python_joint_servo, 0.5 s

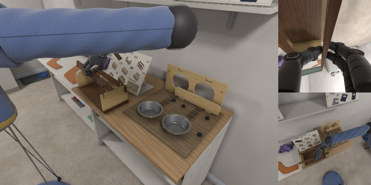R joints 91 45 -103 119 -43 11 3, 636 1 220, -9 62 -78, -94 21 27, 4, tips 0 -14 176, 15 12 178, -15 12 178. Torso joints 785. Base. Camera 56 -794 685, 68 48 -56, 58 -82 0
arm.servo_j([1.594, 0.781, -1.803, 2.069, -0.753, 0.189, 0.048])
arm.gripper.move(0.004)
arm.move_thumb(0.000, -0.014, 0.176)
arm.move_index(0.015, 0.012, 0.178)
arm.move_middle(-0.015, 0.012, 0.178)
torso.move(0.785)
base.move(0.000, 0.000, 0.000)

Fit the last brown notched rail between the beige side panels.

arm.servo_j([1.517, 0.739, -1.816, 2.036, -0.726, 0.148, 0.024])
arm.gripper.move(0.000)
arm.move_thumb(0.000, 0.008, 0.164)
arm.move_index(0.015, -0.005, 0.170)
arm.move_middle(-0.015, -0.009, 0.168)
